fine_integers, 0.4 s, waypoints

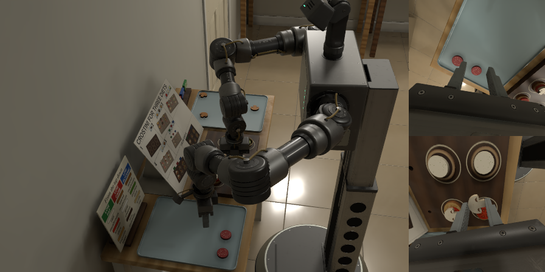R 374 75 83, 0 -1 -100, -100 -7 0, 33. L 451 396 135, 0 0 -100, 25 -97 0, 42. Base. Camera 275 1379 1346, 12 -75 -65, -99 -12 -5
37383,7472,8276,22972,-21375,86,3280,45139,39585,13534,-31156,-3957,-68,4221,0,0,0

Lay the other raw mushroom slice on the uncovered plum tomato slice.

35936,11834,5937,21117,-23209,48,3132,45134,39533,13545,-31156,-3956,-63,4221,5,0,3
